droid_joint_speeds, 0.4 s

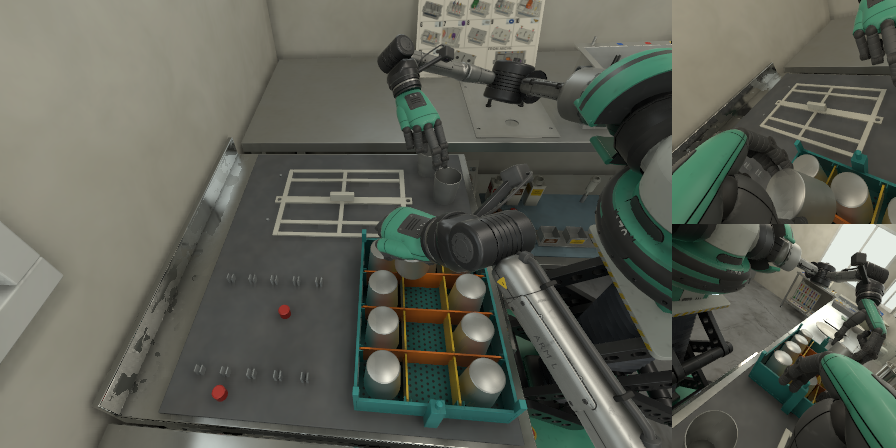R joints 64 60 -35 99 129 -101 -57, 414 -221 155, -23 21 -95, -23 94 26, 75, tips 15 1 125, 24 92 126, 7 92 125, -10 41 66, -21 40 59. L joints 100 56 -74 121 88 -60 35, 472 44 170, -10 -26 -96, -80 60 -7, 44, tips 15 -15 124, 24 -75 125, 6 -75 126, -10 -43 56, -22 -42 50. Torso joints 176. Base. Camera 533 398 624, 11 -66 -74, -99 -9 -7

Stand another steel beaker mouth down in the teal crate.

[-0.21, 0.36, 0.12, 0.61, -0.21, 0.00, -0.49, 0.22, 0.000, 0.000, 0.000, 0.000, 0.000, 0.000, 0.000, 0.000, 0.000, 0.000, 0.000, 0.000, 0.000, 0.000, 0.000, 0.16, 0.00, -0.17, 0.29, -0.23, -0.24, -0.12, 0.69, 0.000, 0.000, 0.000, 0.000, 0.000, 0.000, 0.000, 0.000, 0.000, 0.000, 0.000, 0.000, 0.000, 0.000, 0.000, -0.002, 0.000, 0.000, 0.000]
